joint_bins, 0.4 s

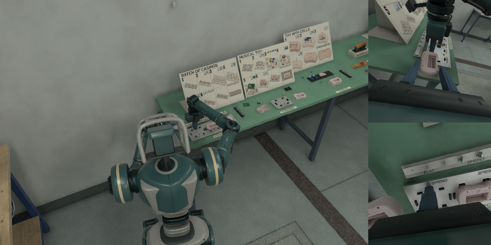R joints 78 35 -72 73 -101 102 23, 548 -236 843, -7 -2 -100, 22 -98 0, 0. L joints 37 -8 -20 91 -129 81 -39, 521 -105 898, 22 -86 -47, -97 -25 -1, 49. Torso joints 286. Base. Camera -866 30 2242, 72 -10 -68, -19 -98 -6

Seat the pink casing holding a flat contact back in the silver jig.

129 125 128 123 127 128 126 0 128 128 128 128 128 128 128 101 128 128 128 128
